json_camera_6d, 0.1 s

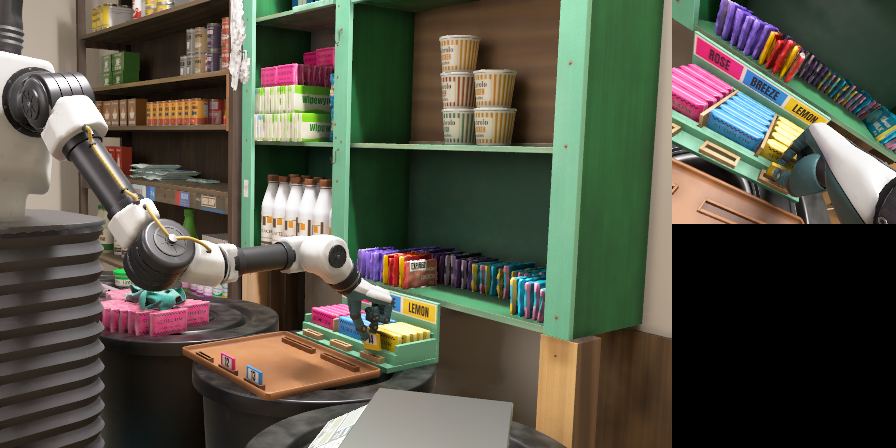R 67 221 1517, 5 96 28, 83 -20 53, 0, tips 15 38 124, 16 54 125, 7 44 66, -10 41 58, -21 41 53. Base. Camera 1087, 2 -99 -11
{"arm": {"position": [0.067, 0.221, 1.517], "rotation": [-0.561, -0.208, 0.801, 0.826, -0.198, 0.527], "gripper": 0.000, "thumb": [0.015, 0.038, 0.124], "index": [0.016, 0.054, 0.125], "middle": [0.007, 0.044, 0.066], "ring": [-0.010, 0.041, 0.058], "little": [-0.021, 0.041, 0.053]}, "base": [0.000, 0.000, 0.000]}

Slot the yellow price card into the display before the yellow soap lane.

{"arm": {"position": [0.066, 0.222, 1.516], "rotation": [-0.561, -0.205, 0.802, 0.826, -0.196, 0.528], "gripper": 0.000, "thumb": [0.016, 0.045, 0.122], "index": [0.017, 0.048, 0.123], "middle": [0.007, 0.044, 0.066], "ring": [-0.011, 0.042, 0.058], "little": [-0.021, 0.040, 0.054]}, "base": [0.000, 0.000, 0.000]}
